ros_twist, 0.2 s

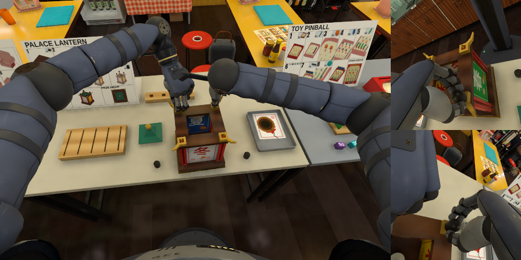R 559 -70 219, 0 0 -100, 98 -19 0, 18, tips 15 31 124, 24 64 125, 7 64 124, -10 43 56, -22 42 51. L 542 60 219, 0 0 -100, 84 54 0, 18, tips 15 -29 124, 24 -61 125, 6 -63 125, -10 -43 56, -22 -41 51. Base. Head 0 56. Camera 122 0 693, 56 0 -83, 0 -100 0

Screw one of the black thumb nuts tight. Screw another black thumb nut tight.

right_twist: {linear: {x: 0.000, y: 0.000, z: 0.000}, angular: {x: 0.00, y: 0.00, z: 0.31}}
right_gripper: {position: 0.019}
right_thumb: {thumb_x: -0.007, thumb_y: -0.046, thumb_z: 0.010}
right_index: {index_x: 0.005, index_y: 0.028, index_z: 0.004}
right_middle: {middle_x: 0.000, middle_y: 0.025, middle_z: 0.005}
right_ring: {ring_x: 0.000, ring_y: 0.000, ring_z: 0.000}
right_little: {little_x: 0.000, little_y: 0.000, little_z: 0.000}
left_twist: {linear: {x: 0.001, y: 0.000, z: 0.000}, angular: {x: 0.00, y: -0.02, z: 0.31}}
left_gripper: {position: 0.018}
left_thumb: {thumb_x: 0.004, thumb_y: 0.039, thumb_z: 0.008}
left_index: {index_x: 0.002, index_y: -0.023, index_z: 0.003}
left_middle: {middle_x: 0.000, middle_y: -0.021, middle_z: 0.007}
left_ring: {ring_x: 0.000, ring_y: 0.000, ring_z: 0.000}
left_little: {little_x: 0.000, little_y: 0.000, little_z: 0.000}
cmd_vel: {linear: {x: 0.000, y: 0.000}, angular: {z: 0.00}}
head: {pan: 0.00, tilt: 0.00}
